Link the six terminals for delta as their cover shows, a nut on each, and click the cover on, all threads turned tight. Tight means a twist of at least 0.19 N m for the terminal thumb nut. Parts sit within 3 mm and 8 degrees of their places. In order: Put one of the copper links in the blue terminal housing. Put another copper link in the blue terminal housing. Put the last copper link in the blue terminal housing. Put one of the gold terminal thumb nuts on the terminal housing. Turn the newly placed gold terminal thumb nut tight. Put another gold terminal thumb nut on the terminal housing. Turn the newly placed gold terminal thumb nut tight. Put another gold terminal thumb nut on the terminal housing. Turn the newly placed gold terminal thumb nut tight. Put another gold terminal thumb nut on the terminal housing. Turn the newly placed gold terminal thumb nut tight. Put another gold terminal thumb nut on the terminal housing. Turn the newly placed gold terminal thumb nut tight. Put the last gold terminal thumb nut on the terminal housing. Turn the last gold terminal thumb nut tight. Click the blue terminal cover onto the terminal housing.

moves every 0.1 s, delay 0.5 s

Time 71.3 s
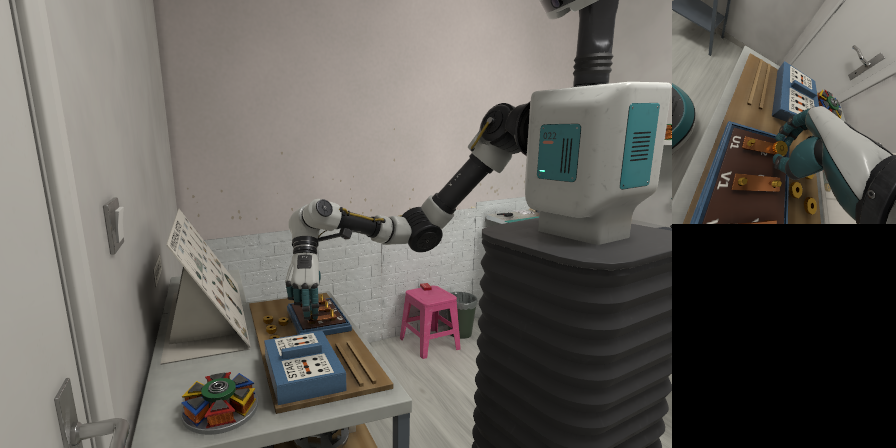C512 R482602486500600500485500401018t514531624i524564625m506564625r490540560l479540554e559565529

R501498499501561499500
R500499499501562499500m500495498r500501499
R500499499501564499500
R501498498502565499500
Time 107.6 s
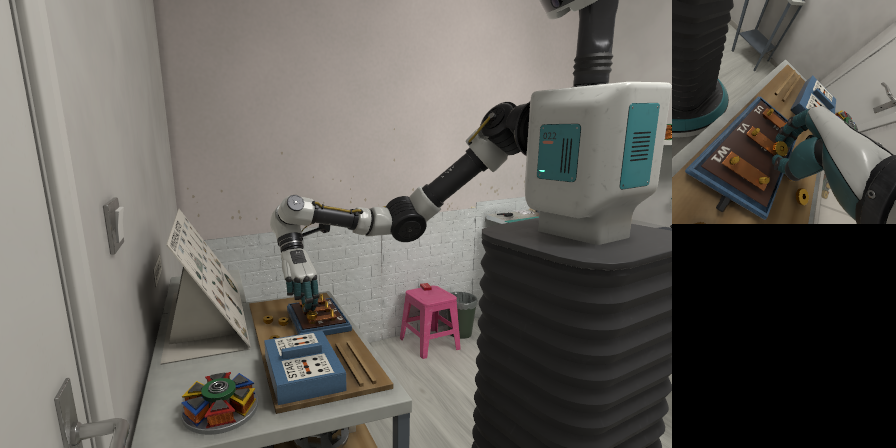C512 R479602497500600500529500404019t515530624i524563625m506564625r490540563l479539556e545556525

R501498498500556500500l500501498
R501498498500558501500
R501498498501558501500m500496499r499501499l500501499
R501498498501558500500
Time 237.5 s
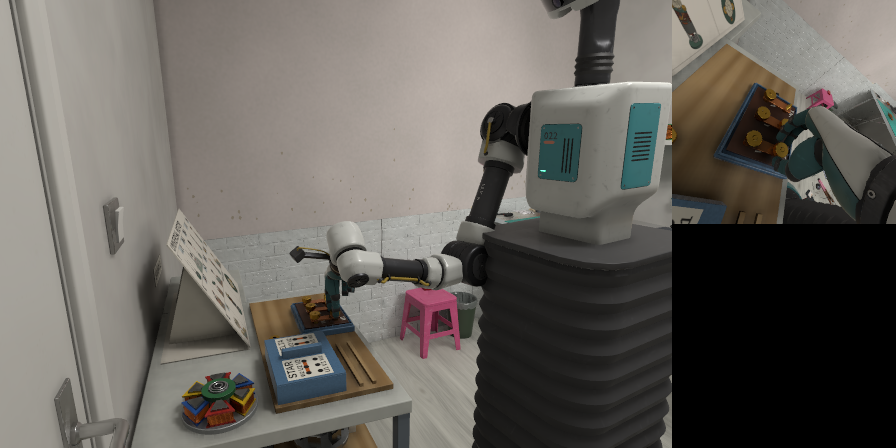C512 R496603488499600500488500599027t514526624i523568625m506567625r490543556l478541551e574574483

R501499500500439501500t501507499i500497500m500497499r500500501l500500501
R501500499500439501500t500509500i500491500m500490500r500500501l501499502
R501500499500441500500t500502500i500499500m500499500
R501499499499450500500i500498500m500499500
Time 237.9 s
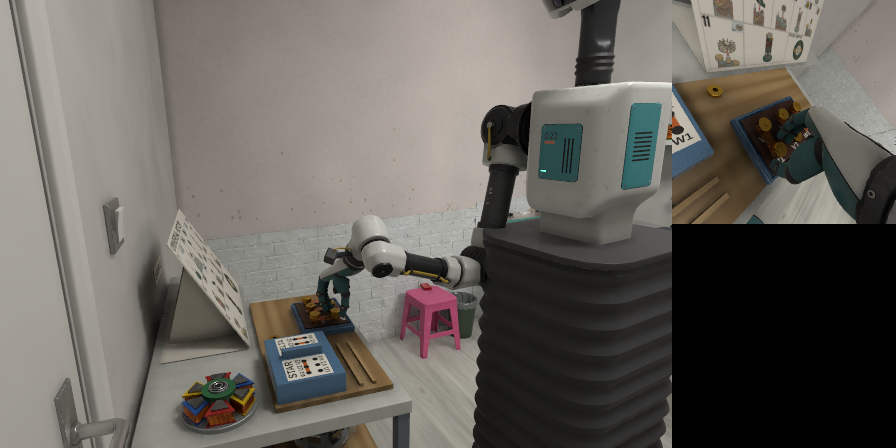C512 R496602488500600499426501568034t515522624i523571625m506572625r490541563l479540556e588580491

R500499499499470499500t500499500i500499500m500499500
R501499499t500505499i500496499m500495499r500500499l500501499
Rt501509498i500494499m500494499r500500497l500500498
R501499498500500500500t501511497i499494498m500495498l501500497
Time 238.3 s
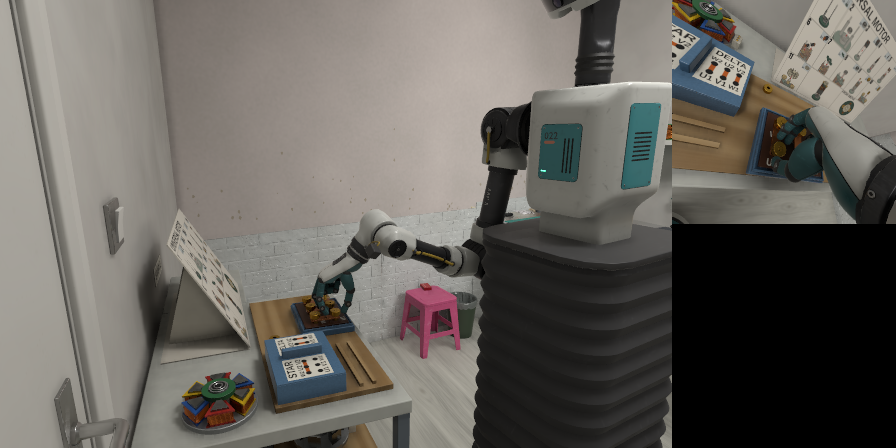C512 R496602489499600500400499494025t515528624i523568625m506568625r490540565l479539559e592581513

Rt501505499i499496499m500497499r500500497l501500497
Rt501506499m500497499r500500497
R501499500500502500500t501505499r500500497l500500498
R500499499500517500500r500500497l500500498
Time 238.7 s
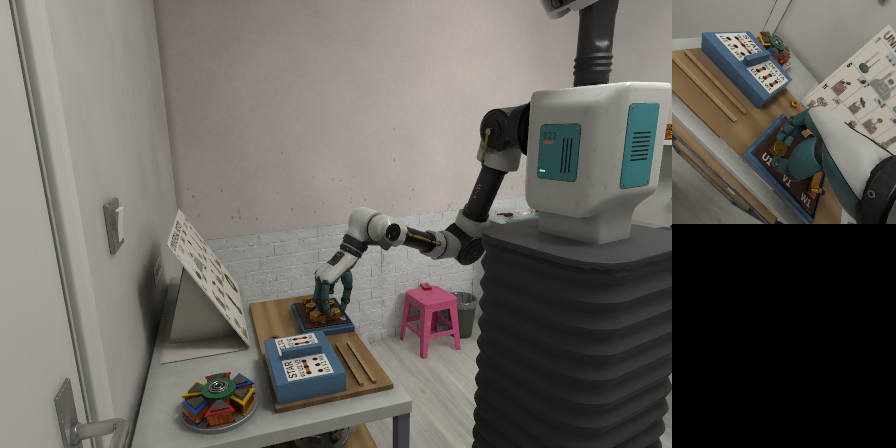C512 R496602489500600500413500450022t515528624i524566625m506565625r490540566l479539559e587576532

R500499499500537500500
R500499498500553500500t501506499i500496499r500501497l500501498
R501499498500559500500t501508498i500496499
R500499498500561499500t501509498i499495499m500496499l500501498
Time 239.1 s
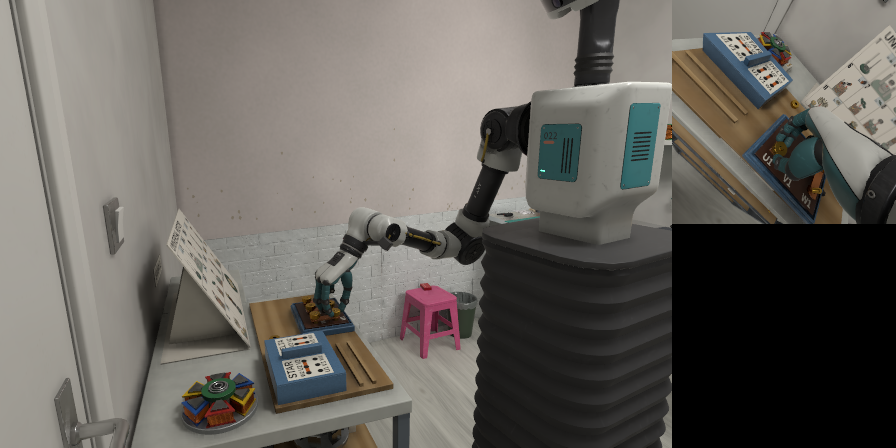C512 R496602489500600500414499450018t515530624i523564625m506564625r490540562l479539556e587576532

R500499499501561499500r499501498
R499499499501562499500l500501499
R500499498501562500500t502510497i499494498m499495498r499501499
R500499498501562500500
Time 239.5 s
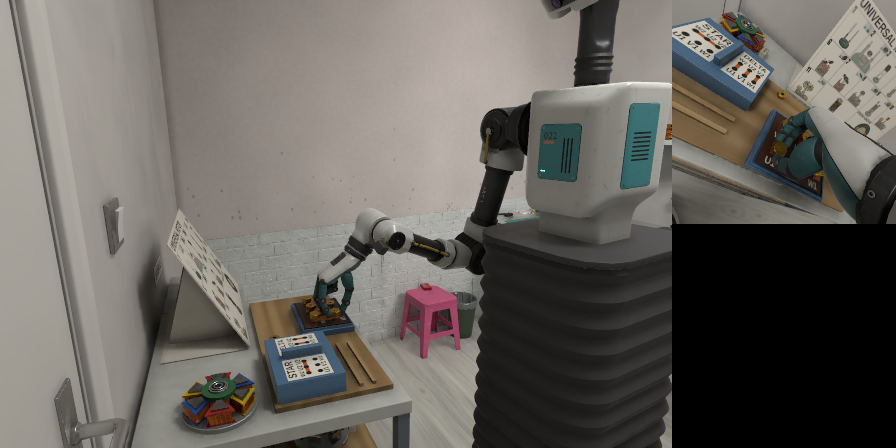C512 R496602489500600499401500487019t515530624i524564625m506563625r490540559l479539554e592580516

R499499499501561500500t502509498i500495499r500501500
R499499499501545499500t501504500i500498500m500498500
R500498500500523500500t500499500i500501500m501501500r500499500
Rt501497500i500503500m501503500r500499500
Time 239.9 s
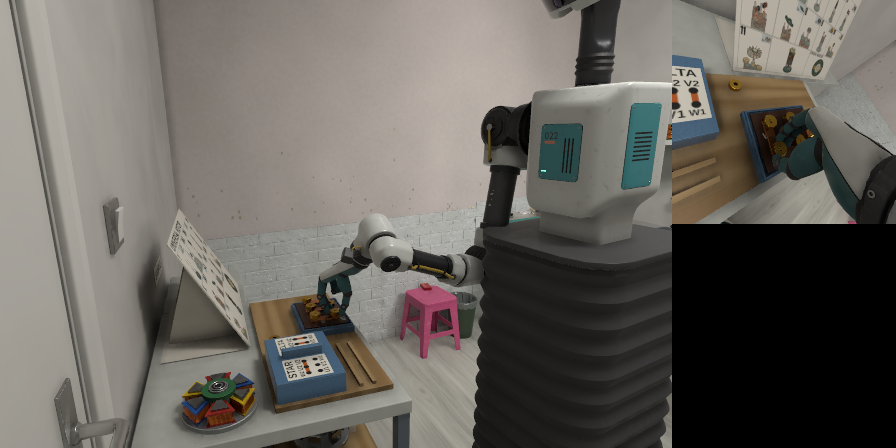C512 R496602488500600499422501562018t515530624i523564625m507563625r490541556l478541552e589580492

R501499500t501495500i500505500m501504500
R501498499500483500500t501493500i500507500m500507500r500500502l500499502
R501497499500460500500t501495500i500505500r500499506l500499503
R502497500500442500500
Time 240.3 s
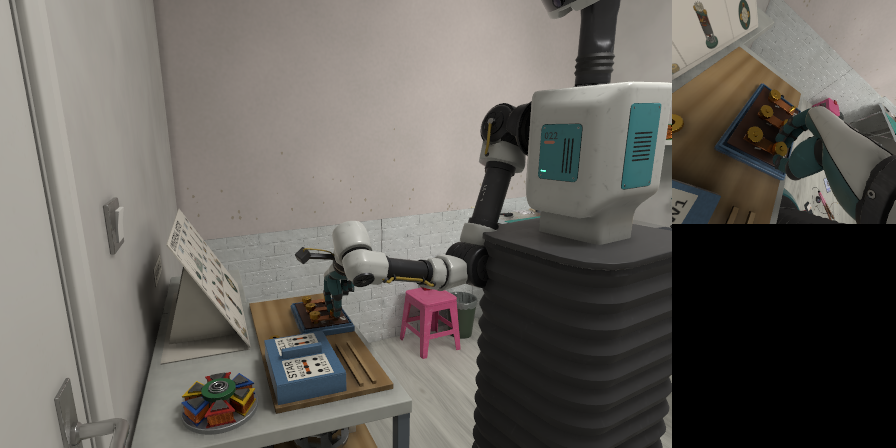C512 R496602488499600500486500599018t514530624i524563625m506563625r490542556l478541551e575574483

R502497501501435500500t500502500i500498500m500500501r500499507l501499506
R502498501501434501500t500505500i500499500m500498500r500500504
R501499501500435501500t501509499i499497500m500496499r500501500l501500502
R500499500500437501500t500501500i500499500m500499500r500500499
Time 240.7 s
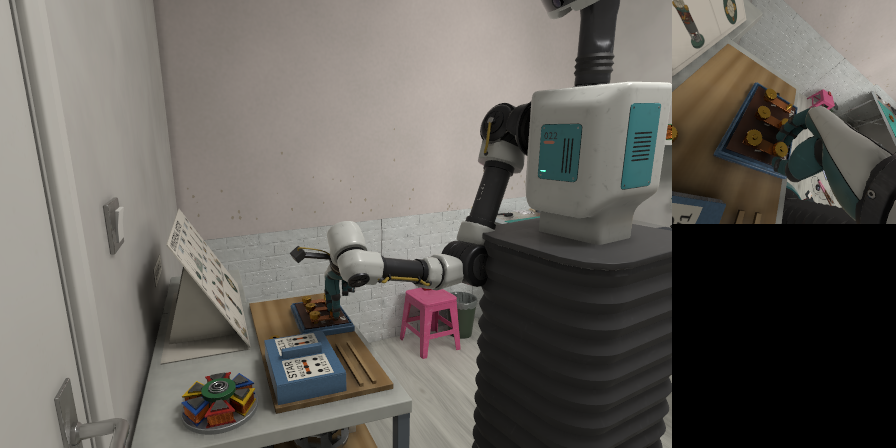C512 R496602488499600499485501599028t514525624i524568625m507568625r490541557l478541552e575574483

R500499499500439501500t500503500i500496500m500496500r500500501l500500501
R501499499500451501500t499497500i500496500
R501499499499472500500t500498500i500496500m500495500
Ri500496500m500496500
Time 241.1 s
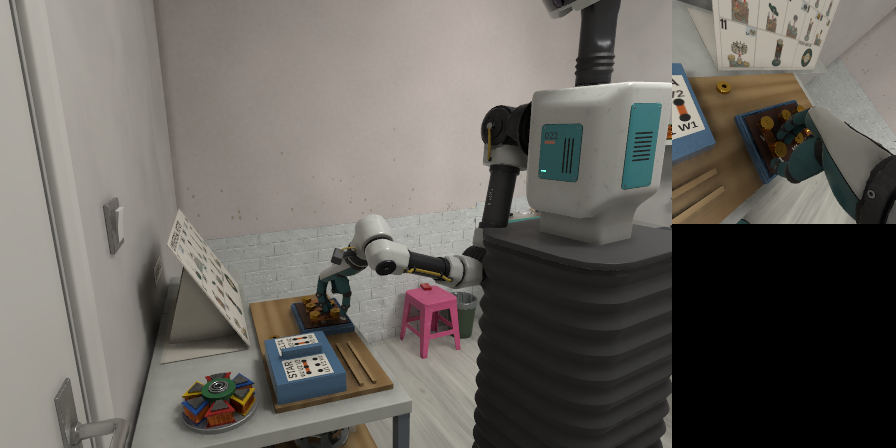C512 R496602488501600500418501558030t515524624i524570625m506570625r490540565l479539558e589580493

Ri501500500m500498500
R501498498t500504499i500499499m500500499
Rt501509499i499497499m500498499r500500497l500500498
Rt501511498i499495499m500496498l501500497
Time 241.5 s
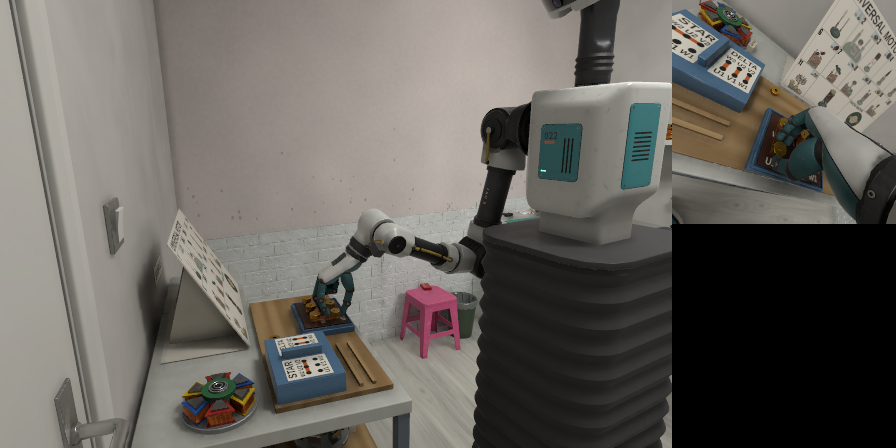C512 R496602489500600501401500484023t515528624i524566625m506566625r490540565l479539559e591580517

Rr500500497
Rt500508498i499495499m500495498r500500497l501501497
Rt501514496i499492498m500492497
Rt501515495i499491497m500491497r500500497l500500498
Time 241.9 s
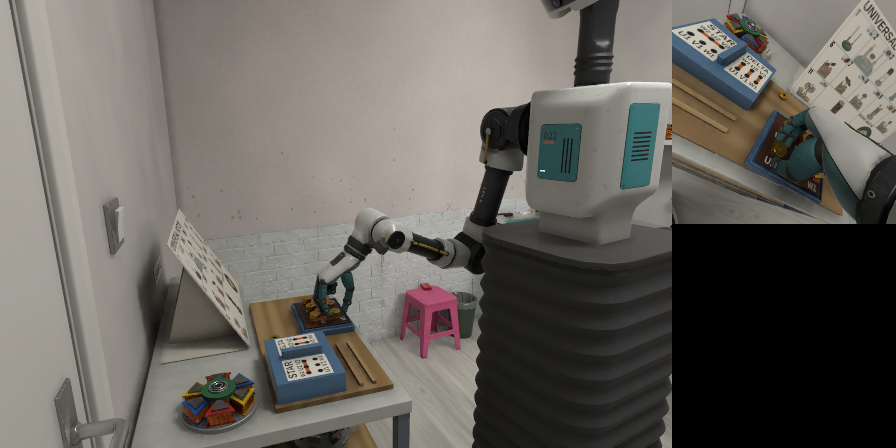C512 R496602488500600500403500475023t515526624i524565625m506564625r490540566l479539559e590579521

R500500499500507500500t501516495i499490497m499491497r500500497l500500498
R500501499500515500500t501517495m499491497l500500498
R501501499500522500500r500501497l500501498
R501501499501525500500t502520493i498490497m500490496l500501498
R501501499501525500500t503520493
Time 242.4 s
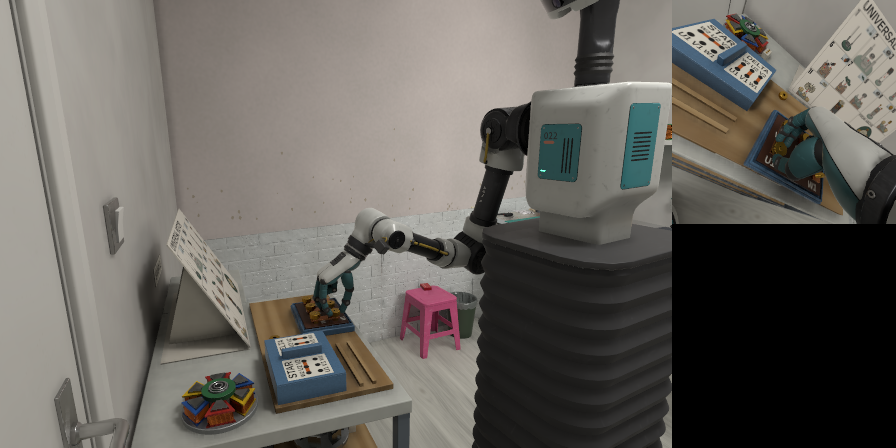C512 R496602488500600499403500475017t515531624i524563625m506563625r490540561l479540555e590579521

R500501499501525500500r500501499l500501499
R500501499500526500500t504520493
R501501499500526499500
R501501499500526499500t506521493i498491497r499502499
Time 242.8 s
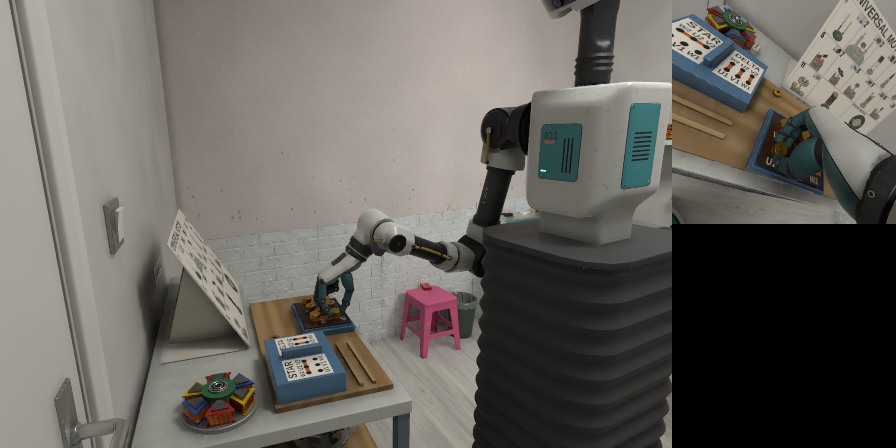C512 R496602488500600499400500491016t514531624i524562625m506562625r490540558l479540553e592581515

R501501500500525499500
R501501500500526500500
R501501500501526500500
R501501499501526499500t509520493m499488495
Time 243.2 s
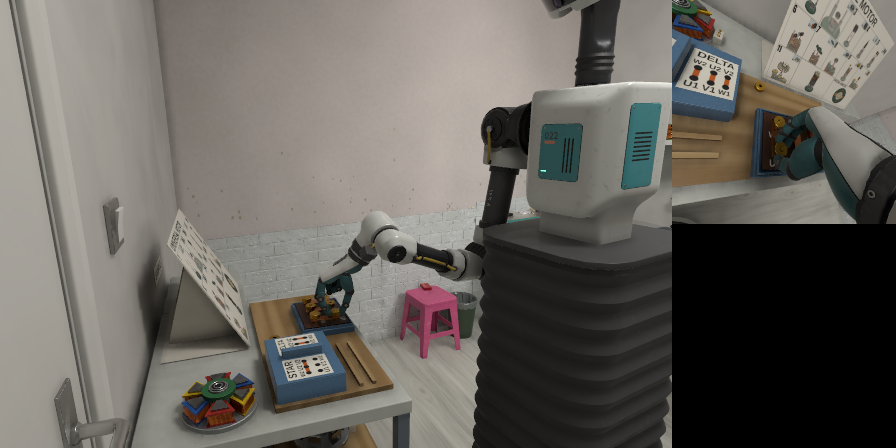C512 R496602488499600499403499524016t513531624i524561625m506563625r490542556l478542551e593581503

R501500499500525499500
R501500500500526499500
R501500500500526500500
R501500499500526500500
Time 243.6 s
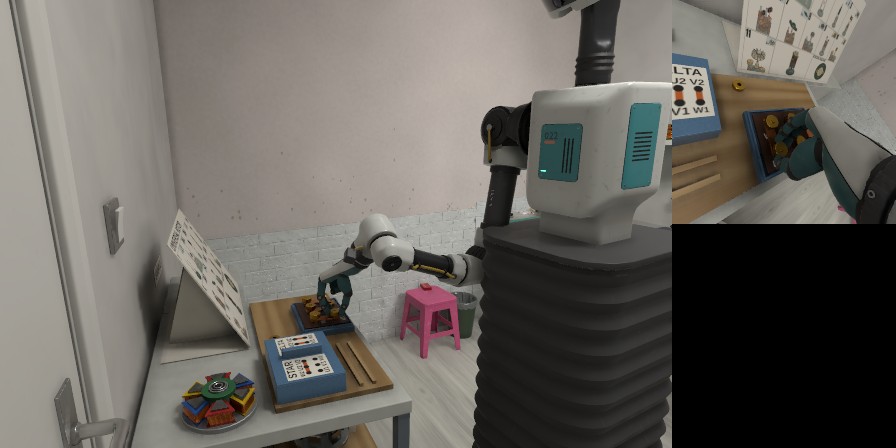C512 R496602488499600499416500554016t512531623i524561625m506563625r490543556l478542551e591581494

R501500500500524500500t509521493
R501500500500517499500
hold
Rt512521493
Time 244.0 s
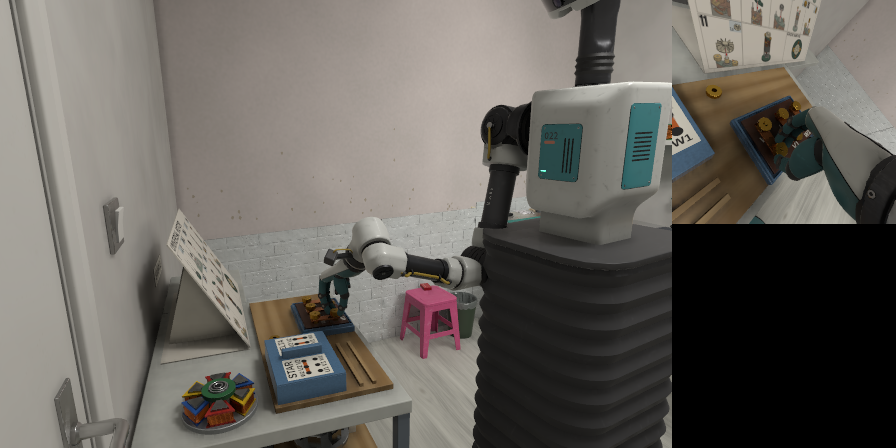C512 R496603488500600499438500578016t513531623i524561625m506563625r490543556l478542551e586579488

R502500500500501500500
hold
hold
R502499500t508512497i498496499m500493498
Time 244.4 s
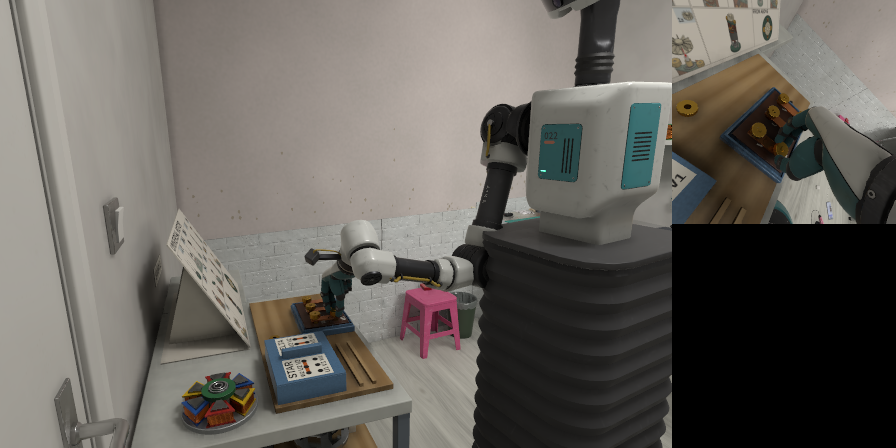C512 R496603488499600499464500593016t511531623i524560624m506563625r490543556l478542551e580576485

R502498500t501501500i500499500m500499500
Rt500498500i500502500m500502500
Rt500496500i500504500m500504500
Rt502493500i500508500m500507500r500499502l500499501
R501498499500498500500t502498500i499503500m500502500r500498504l501498502
R501498499500486500500t502499500i500502500m500504500
R501498500500473500500
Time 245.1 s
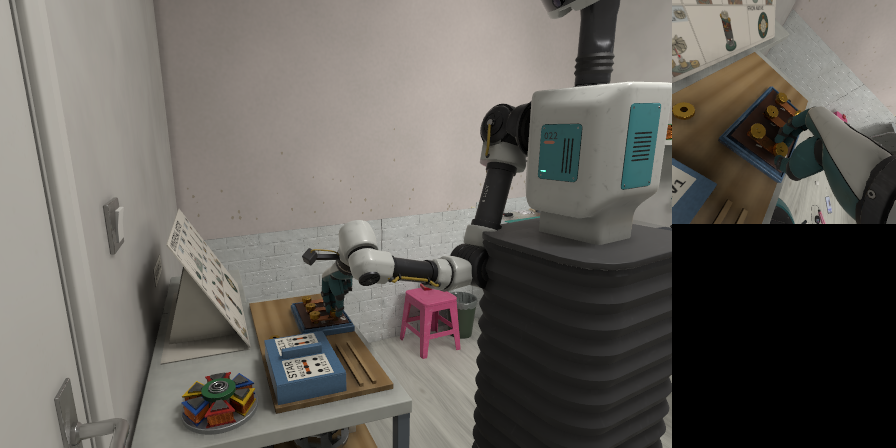C512 R496603488500600500465500594017t511530624i524561625m506564626r490543556l478542551e579576485

R501498500500464500500m500503500l500500501
R501498500500464501500t502504501i499496501m500497501r500499507l500499507
R501498500500475501500
Rt501504500i499495500m500495500
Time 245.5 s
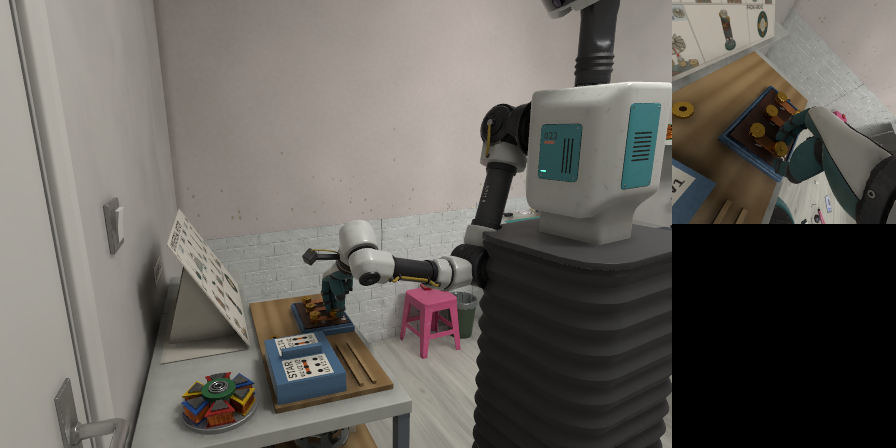C512 R496603488500600500465500594028t512525624i525567625m506567625r490542558l478541552e579576485

Rt501505500i500498500m500494500
Rt501504499i500497499m500498499l501501500
Rt501508498i499495499m500497499r500500497l501501498
R501499499500500500500i499495498m500498498
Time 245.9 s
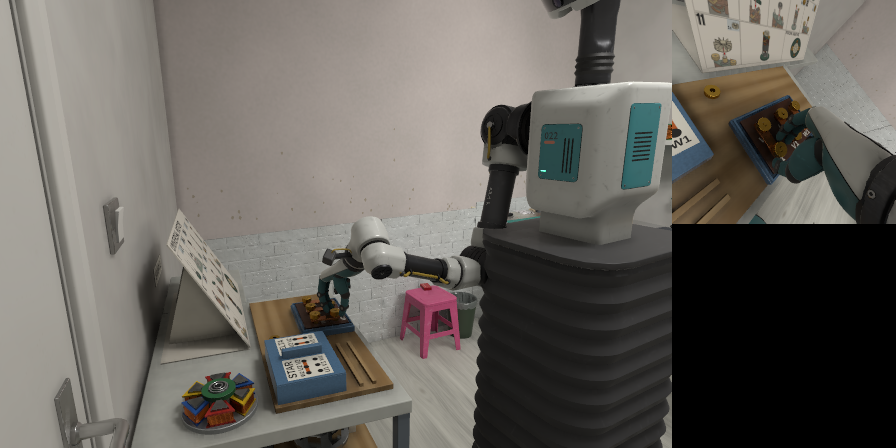C512 R496602488500600500431500573027t514526624i524567625m506569625r490541561l478539555e587579489

Rt501509498i499494499m500496499r500500497l501500497
Rt501513497i499491498m500494498r500500497
Rt502520493i498488496m500491496r500500497l500500498
R500499499t502521493i498488496r500500497l500500498
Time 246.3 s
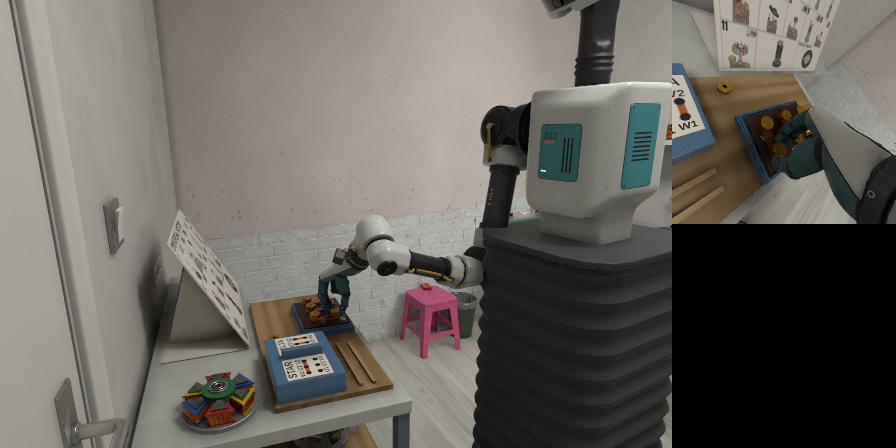C512 R496602488500600500424500566020t515529625i524564626m506564626r490540566l479539560e589580491

R500501499t502519494m499492497r500500497l500500498
R500501499500505500500t502520493l501501498
R501501499500514500500t502522493i498487496m499491497r500501497l500501498
R500501499500521500500t502523491m500491496l500501498
R500500499500525500500t503522492r500501498l500501498
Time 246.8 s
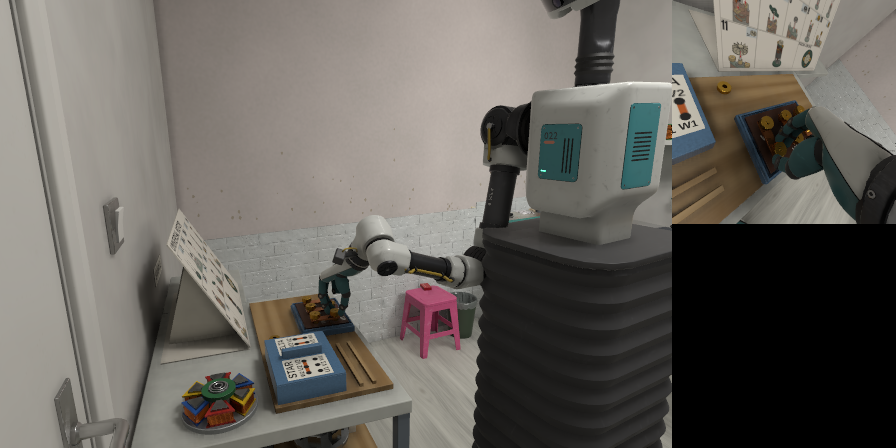C512 R496602488500600500424500566017t515530624i524563626m506563625r490540561l479540556e589580491

R501500499500526499500i498488496
R501500499500526499500t506521493i498490496r500501499l500501499
R501500499500521499500
R502500500501512500500t510519494i498491497r500501499
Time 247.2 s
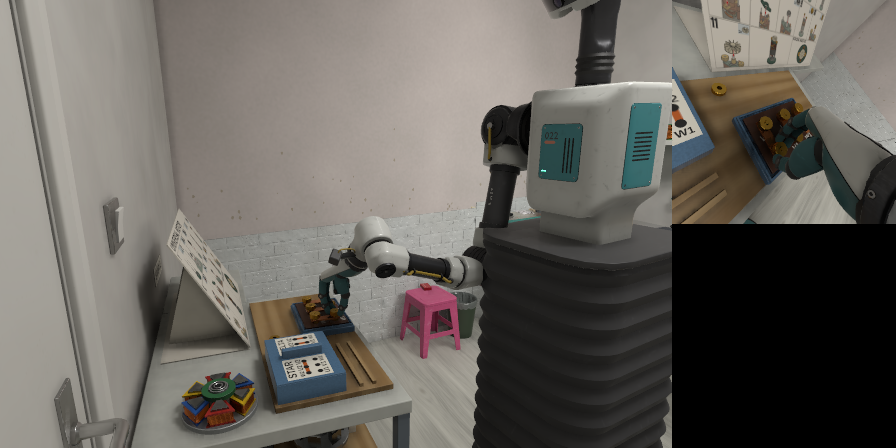C512 R496603488499600499432500573016t514531624i524562626m505562625r490541558l479541553e588579490

Rr500501499
Rt513520494
hold
Rt510515496i498493498m499492497
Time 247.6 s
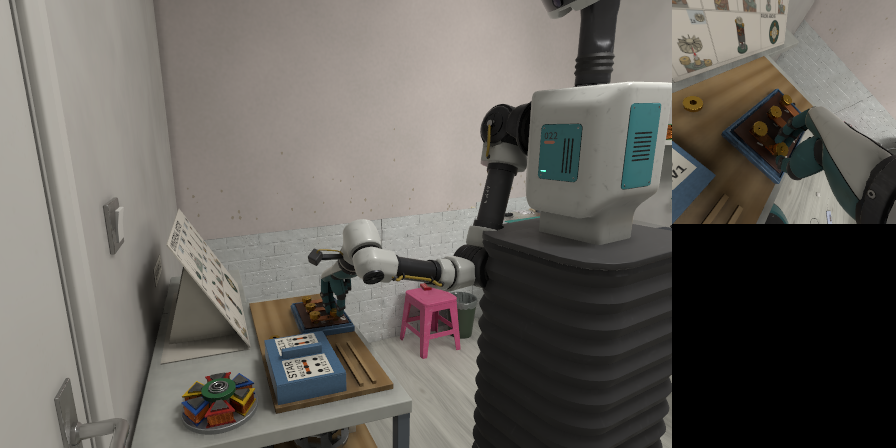C512 R496603488499600499460500591015t509532623i524560625m506564625r490541557l478542551e581577486

R502499500t503505499i499498499m500497499
R502498500t499499500i500501500m500501500
Rt499497500i500503500m500503500
R502497500t500495500i500505500m500505500
R502493499t504492500i500510500m500508500r500500503l501498502
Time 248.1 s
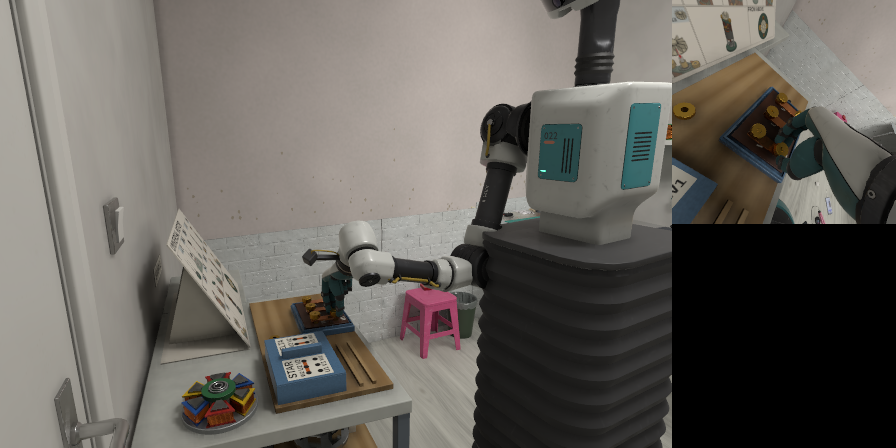C512 R496603488499600500465500594016t509531624i524560625m506564625r490542556l478542551e579576484

R500489499499499500500t505494501i499510500m500508501r500499504l500499503
R494486496499493500500t505496500i499506500m500504500r500498507l501498506
R485486492500484500500t503499500i500501500m500499500r500500504
R471490485501470500500t502500500i500499500r500500504l500500503
R458494480501458500500l500500502
R450497477500450500500r500500502l500500502
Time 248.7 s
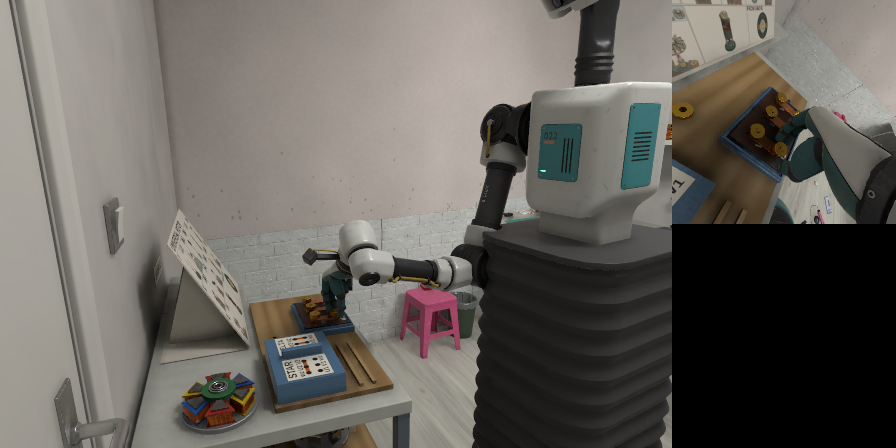C512 R496602488500600500466500594027t509526624i524566625m506569625r490542556l478541552e579576484

R448498476500447501500
R448499476499447501500r500499501
R453502477500451501500
R466508483499464501500r500499501
